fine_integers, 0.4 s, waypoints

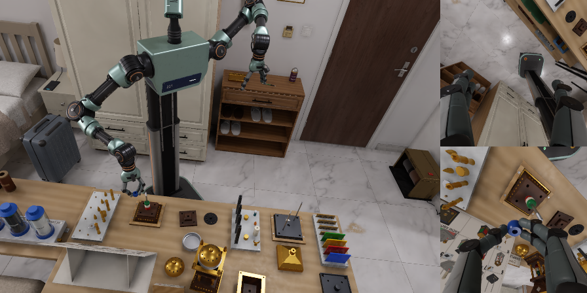R 370 -412 215, 19 -1 -98, 5 100 0, 18, tips 0 -18 146, 12 16 146, -12 18 147. L 314 326 581, 0 0 -100, 0 -100 0, 126, tips 0 75 145, 12 -74 147, -12 -74 147. Base. Camera 1280 -697 1377, -56 49 -67, 59 80 9
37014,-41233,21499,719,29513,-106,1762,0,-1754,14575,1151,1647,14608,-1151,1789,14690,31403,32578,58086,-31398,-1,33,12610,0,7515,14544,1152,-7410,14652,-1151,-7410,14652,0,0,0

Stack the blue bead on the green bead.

37975,-36093,22061,705,29523,-85,291,0,-769,14249,1152,1053,14419,-1152,890,14391,31410,32646,58062,-31408,0,17,12610,0,7515,14544,1152,-7410,14652,-1151,-7410,14652,0,-5,0
